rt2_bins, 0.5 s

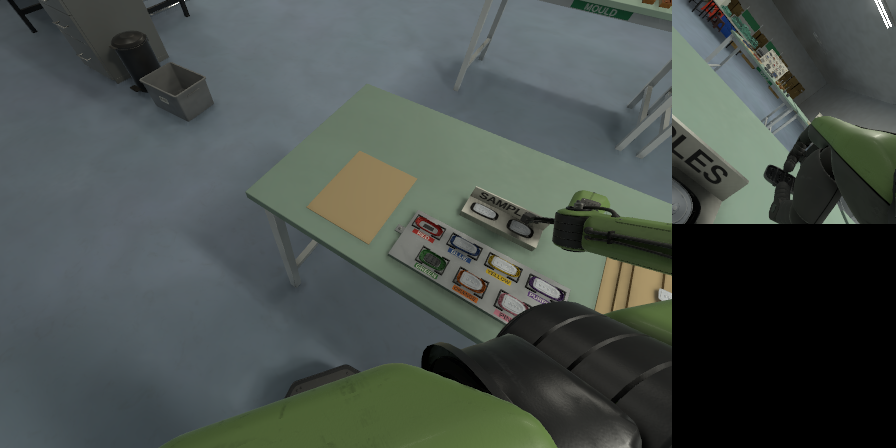R 322 -689 80, -3 -47 -88, 55 -75 38, 7, tips 17 31 107, 18 62 108, 7 44 64, -10 42 58. Base. Camera 117 -21 673, 52 -16 -84, -29 -96 0

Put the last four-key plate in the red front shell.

0 156 208 134 144 120 129 255 128 128 128 128 128 128 128 128 128 128 128 128 128 128 128
